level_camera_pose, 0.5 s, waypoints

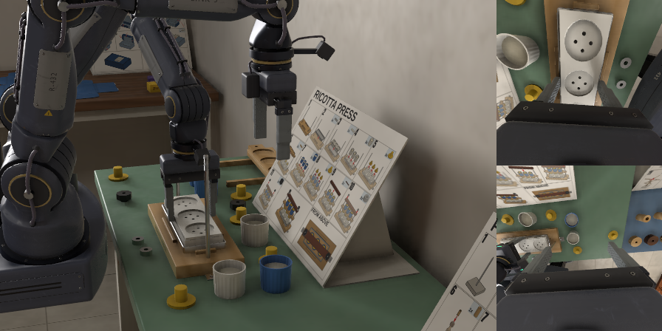R 36 362 1182, 0 100 0, 28 0 -96, 110. L -116 584 1419, 1 100 1, -96 1 -28, 73. Base. Camera 645, 0 32 95, 100 0 0
R509591545500600500528500404110 L471646605501600501404501472073 B500500500

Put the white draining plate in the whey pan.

L471648605501600500404501473090
